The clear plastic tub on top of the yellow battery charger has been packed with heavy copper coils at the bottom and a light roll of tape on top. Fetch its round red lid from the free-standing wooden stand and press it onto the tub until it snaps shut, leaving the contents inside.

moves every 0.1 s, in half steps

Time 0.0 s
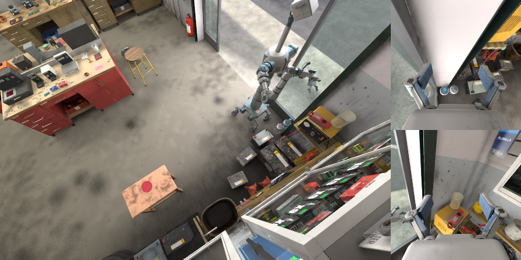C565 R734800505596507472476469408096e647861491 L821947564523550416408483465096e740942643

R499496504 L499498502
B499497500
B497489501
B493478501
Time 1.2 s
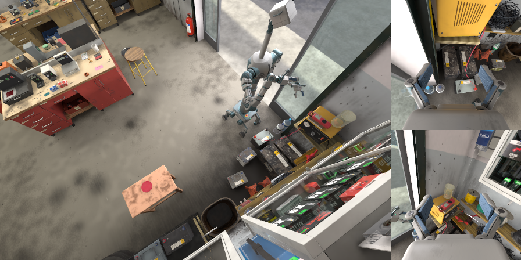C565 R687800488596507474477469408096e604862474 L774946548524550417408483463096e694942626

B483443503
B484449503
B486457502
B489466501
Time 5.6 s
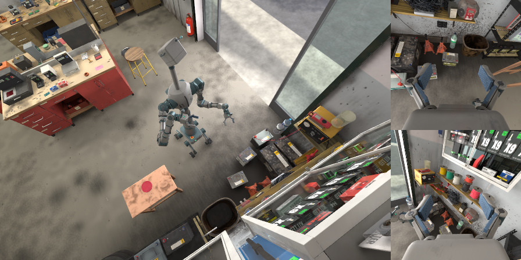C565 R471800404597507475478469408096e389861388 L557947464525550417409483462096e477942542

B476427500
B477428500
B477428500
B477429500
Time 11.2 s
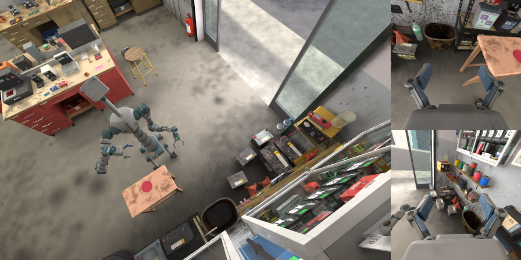C565 R334829358599507510512477403096e236885330 L411965407525550417409483462096e323959472

R525530557527452487500e494552509
R520524549535454482500e496556511
R515516534544458476500e497562514
R511510511552468471500e491564518
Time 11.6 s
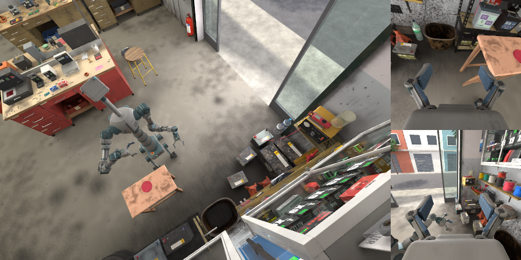C565 R338833367590485540541500409096e235896332 L411965407525550417409483462096e323959472

R511506478562480469500e487564521
R513516445572492470500e488566525
R517536412579506475500e486570529
R524566380583522485500e480570533
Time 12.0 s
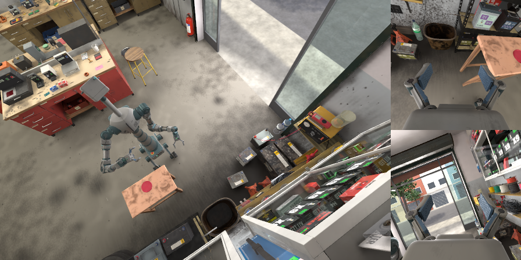C565 R341839352583449523546539420096e231909337 L411965407525550417409483462096e323959472

R525606359585534497500e482566536
R522650352584544510500e478562539
R515700358582550526500e476558540
R502742380579550540500e473552541
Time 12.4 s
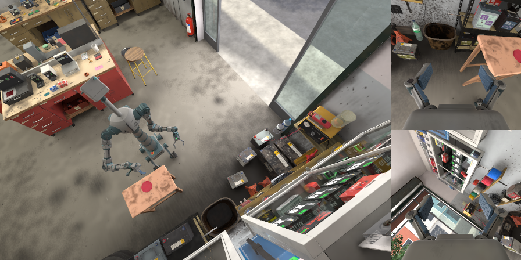C565 R346875321586462466516584448096e225923345 L411965407525550417409483462096e323959472

R483772412576548553500e471548540
R461784446572544563500e473542541
R434774470569540564500e474538539
R408736477570540556500e478534541
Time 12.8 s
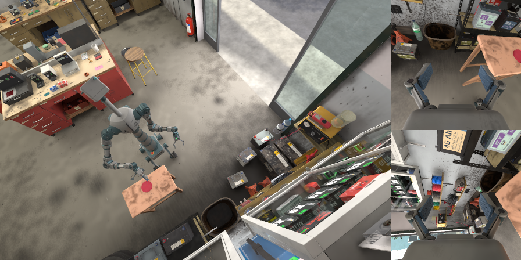C565 R336934309573525437467594500096e219932354 L411965407525550417409483462096e323959472

R388694478570544545500e480532539
R381658485565544536500e483530536
R388634501558538532500e486528535
R400610514552530527500e489522532
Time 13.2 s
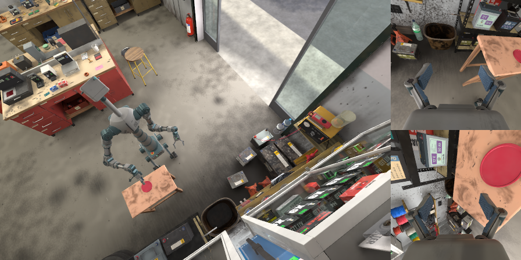C565 R312968307543570443452571551096e214939363 L411965407525550417409483462096e323959472

R416584523545524522500e492516527
R434562526536520517500e496514520
R453540520525514512500e499510514
R471520512514508508500
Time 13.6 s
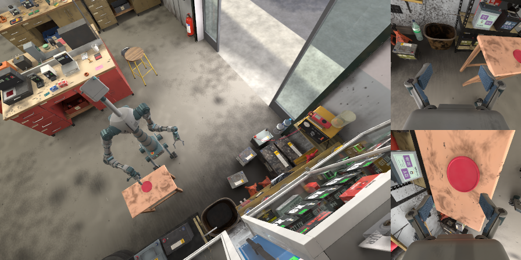C565 R299981312528586458453551572096e211942368 L411965407525550417409483462096e323959472

R489506506
hold
hold
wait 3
R499494502
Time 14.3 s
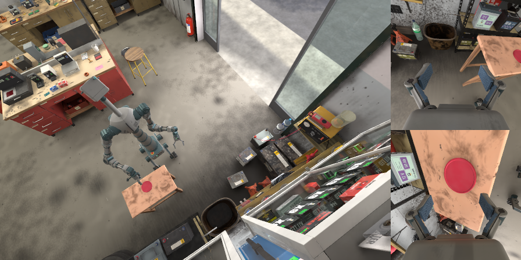C565 R298982312527587458453550573096e211942368 L411965407525550417409483462096e323958472

R501492503
R501492503
hold
hold
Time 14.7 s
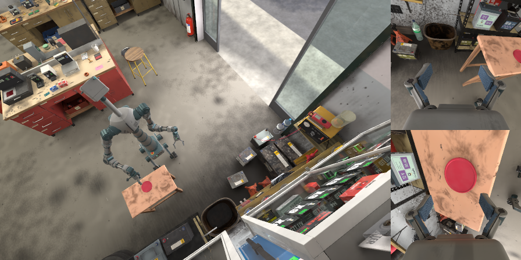C565 R298981312527587458453550573096e211942368 L411965407525550417409483462096e323958472

R499498502500500500460
R501502498500500500460
R504510495500500500460
R511524489500500500460
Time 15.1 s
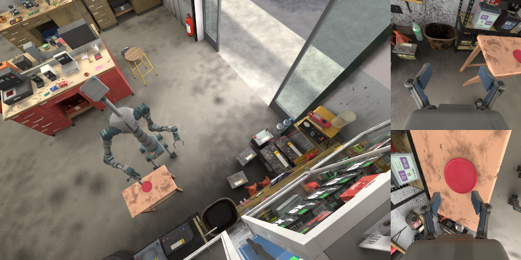C565 R299983311527587458453550573056e212942368 L411965407525550417409483462096e323958472

R515536484500500500460
R517544479500500500460
R518548475497502501470
R520546476
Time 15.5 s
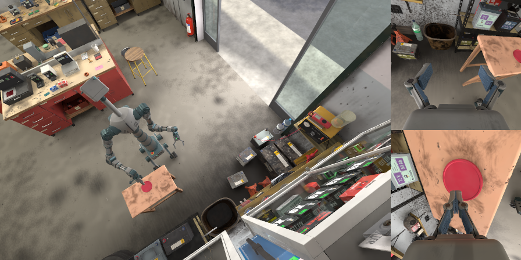C565 R303994306526587458453550573000e218944368 L411965407525550417409483462096e323958472

R517542479
R516534482
R512530485
R511522489
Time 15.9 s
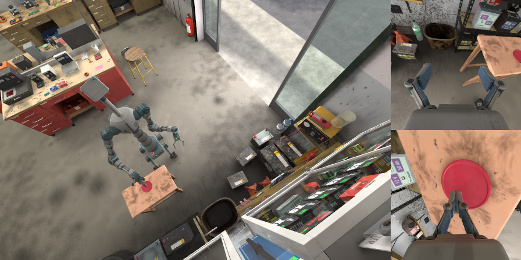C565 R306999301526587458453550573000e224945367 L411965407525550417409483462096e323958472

R507518492
R507510494
R503506497
hold
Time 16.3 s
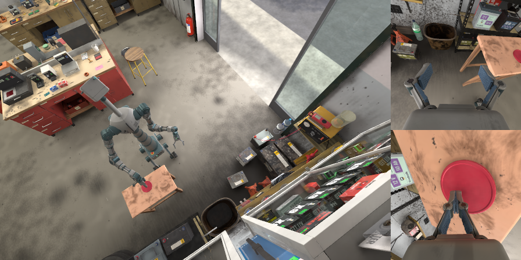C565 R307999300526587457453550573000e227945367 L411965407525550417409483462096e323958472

hold
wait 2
R499498502
R499502502
R499506502
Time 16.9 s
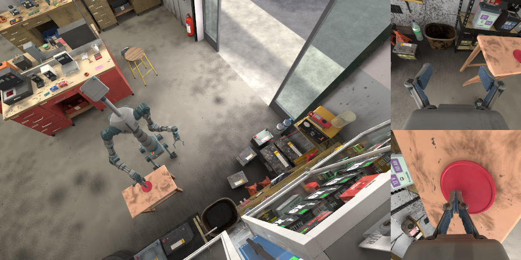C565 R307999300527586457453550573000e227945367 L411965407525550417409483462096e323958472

R499508502
R499508502
R499508502
R499496502
